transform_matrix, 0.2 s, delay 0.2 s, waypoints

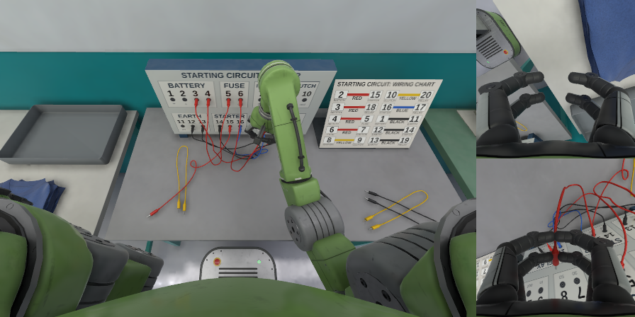R 486 -79 1068, 20 1 -98, 37 93 8, 0, tips 18 -7 130, 18 5 129, -18 11 129, -18 -12 129. L 252 643 976, 6 -4 -100, 45 89 -1, 33, tips 19 25 131, 18 -24 131, -18 -24 131, -18 24 131. Base. Head 0 60. Camera 99 3 1589, 50 0 -87, 0 -100 0
right matrix: -0.909 0.366 0.198 0.486 0.374 0.927 0.007 -0.079 -0.182 0.080 -0.980 1.068; gripper: 0.000; thumb: 0.018 -0.007 0.130; index: 0.018 0.005 0.129; middle: -0.018 0.011 0.129; ring: -0.018 -0.012 0.129
left matrix: -0.890 0.451 0.065 0.252 0.450 0.892 -0.039 0.643 -0.075 -0.005 -0.997 0.976; gripper: 0.033; thumb: 0.019 0.025 0.131; index: 0.018 -0.024 0.131; middle: -0.018 -0.024 0.131; ring: -0.018 0.024 0.131
base: 0.000 0.000 0.000
head: 0.001 1.047

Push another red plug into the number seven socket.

right matrix: -0.993 -0.001 0.114 0.567 0.000 1.000 0.010 -0.082 -0.114 0.010 -0.993 1.059; thumb: 0.018 0.010 0.117; index: 0.018 -0.019 0.109; middle: -0.018 -0.014 0.111; ring: -0.018 0.013 0.111
left matrix: -0.892 0.447 0.063 0.251 0.446 0.894 -0.037 0.643 -0.073 -0.005 -0.997 0.976
head: 0.010 1.040
